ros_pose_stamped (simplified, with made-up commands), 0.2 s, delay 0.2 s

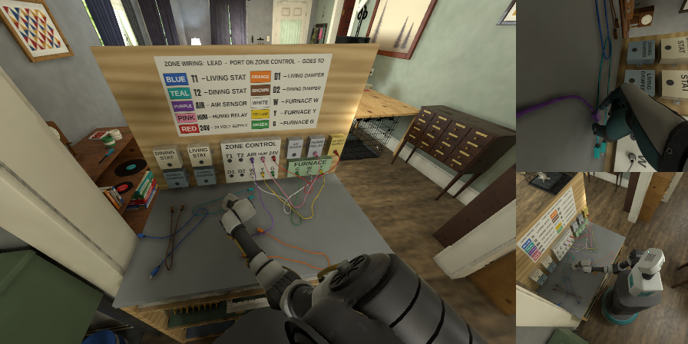R 582 -317 867, 38 -57 -73, 83 56 0, 18, tips 15 24 124, 15 70 126, 6 43 74, -10 40 66, -22 39 60. Base. Head -38 39. Camera 60 -56 1554, 61 -47 -63, -61 -79 0
pose: {position: {x: 0.5822, y: -0.3173, z: 0.8673}, orientation: {x: 0.438, y: 0.821, z: -0.174, w: 0.324}}
gripper: {position: 0.0175}
thumb: {thumb_x: 0.0150, thumb_y: 0.0242, thumb_z: 0.1241}
index: {index_x: 0.0153, index_y: 0.0701, index_z: 0.1256}
middle: {middle_x: 0.0061, middle_y: 0.0433, middle_z: 0.0738}
ring: {ring_x: -0.0097, ring_y: 0.0405, ring_z: 0.0661}
little: {little_x: -0.0216, little_y: 0.0394, little_z: 0.0595}
base: {forward: 0.0000, left: 0.0000, turn_left: 0.000}
head: {pan: -0.657, tilt: 0.682}

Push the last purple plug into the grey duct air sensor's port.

pose: {position: {x: 0.5826, y: -0.3176, z: 0.8613}, orientation: {x: 0.438, y: 0.820, z: -0.174, w: 0.325}}
gripper: {position: 0.0169}
thumb: {thumb_x: 0.0149, thumb_y: 0.0243, thumb_z: 0.1241}
index: {index_x: 0.0151, index_y: 0.0698, index_z: 0.1256}
middle: {middle_x: 0.0057, middle_y: 0.0437, middle_z: 0.0733}
ring: {ring_x: -0.0097, ring_y: 0.0405, ring_z: 0.0659}
little: {little_x: -0.0213, little_y: 0.0393, little_z: 0.0589}
base: {forward: 0.0000, left: -0.0001, turn_left: -0.001}
head: {pan: -0.658, tilt: 0.682}
